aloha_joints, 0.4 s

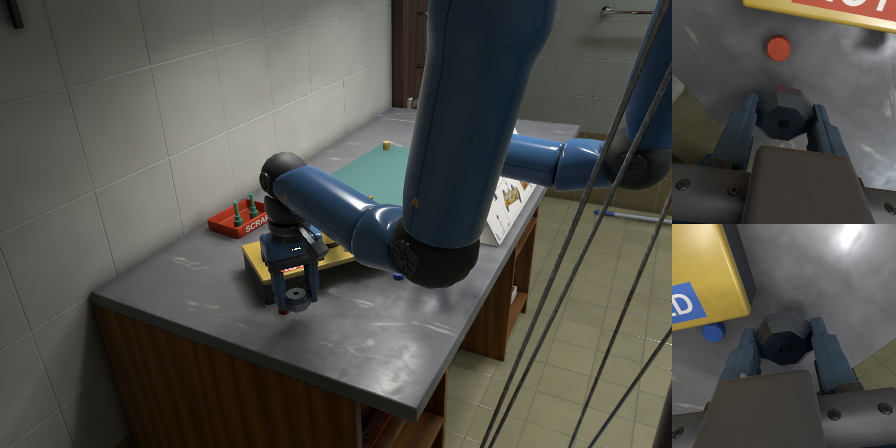R joints -18 1 92 0 -93 35, 426 -102 47, 0 0 -100, -29 -96 0, 47. L joints -3 4 90 0 -94 -14, 465 200 56, 0 1 -100, -29 -96 -1, 47. Torso joints 786. Base. Camera -223 632 601, 71 -54 -45, -63 -78 -5
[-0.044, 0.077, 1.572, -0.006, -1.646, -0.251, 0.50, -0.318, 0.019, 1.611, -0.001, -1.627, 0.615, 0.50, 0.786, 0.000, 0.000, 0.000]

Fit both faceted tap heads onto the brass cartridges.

[-0.074, 0.197, 1.679, -0.001, -1.880, -0.361, 0.39, -0.315, 0.102, 1.766, 0.007, -1.872, 0.746, 0.39, 0.786, 0.000, 0.000, 0.000]
